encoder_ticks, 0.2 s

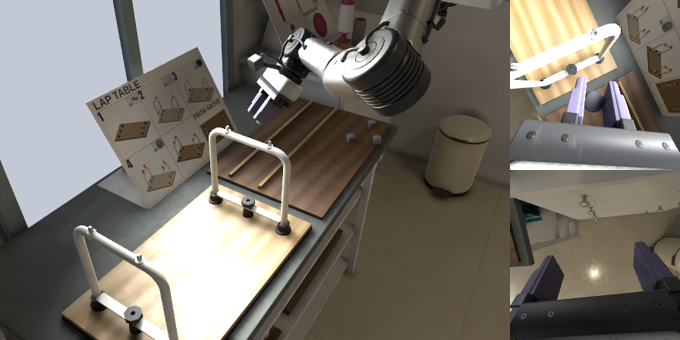R joints -56 41 14 137 -152 55 15, 201 -377 216, 42 6 -91, 14 -99 0, 94. L joints -33 64 -7 134 7 -88 -75, 278 464 261, 33 53 -78, 85 -53 0, 25. Torso joints 540. Base. Camera -226 1188 760, 46 -65 -60, -81 -58 1
1414,2510,2208,3605,320,2679,2218,94,1672,2777,1973,3578,2126,1046,1197,25,540,0,0,2048

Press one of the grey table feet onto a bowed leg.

1415,2510,2207,3605,318,2679,2218,94,1679,2792,2059,3556,2215,1004,1205,0,540,0,0,2048
